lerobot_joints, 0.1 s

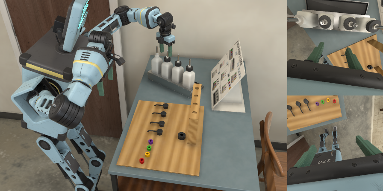R joints 133 41 -68 113 127 -115 85, 318 -181 433, 0 0 -100, 0 -100 0, 110. L joints 136 64 -109 95 -79 96 -98, 471 420 273, 3 4 -100, 79 -62 0, 60. Torso joints 481. Base. Camera 741 -1183 1172, -20 77 -60, 97 23 -4
{"right_j1.pos": 132.6, "right_j2.pos": 40.7, "right_j3.pos": -68.1, "right_j4.pos": 112.7, "right_j5.pos": 127.4, "right_j6.pos": -115.3, "right_j7.pos": 84.9, "right_grip.pos": 100, "left_j1.pos": 135.7, "left_j2.pos": 64.1, "left_j3.pos": -109.2, "left_j4.pos": 95.3, "left_j5.pos": -79.4, "left_j6.pos": 96.0, "left_j7.pos": -98.5, "left_grip.pos": 54, "t1.pos": 481.2, "forward.pos": 0.0, "left.pos": 0.0, "turn_left.pos": 0.0}

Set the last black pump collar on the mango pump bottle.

{"right_j1.pos": 132.4, "right_j2.pos": 40.7, "right_j3.pos": -68.2, "right_j4.pos": 112.7, "right_j5.pos": 127.2, "right_j6.pos": -115.3, "right_j7.pos": 84.8, "right_grip.pos": 100, "left_j1.pos": 133.4, "left_j2.pos": 59.3, "left_j3.pos": -109.8, "left_j4.pos": 98.4, "left_j5.pos": -80.0, "left_j6.pos": 91.2, "left_j7.pos": -97.2, "left_grip.pos": 55, "t1.pos": 481.9, "forward.pos": 0.0, "left.pos": 0.0, "turn_left.pos": 0.0}
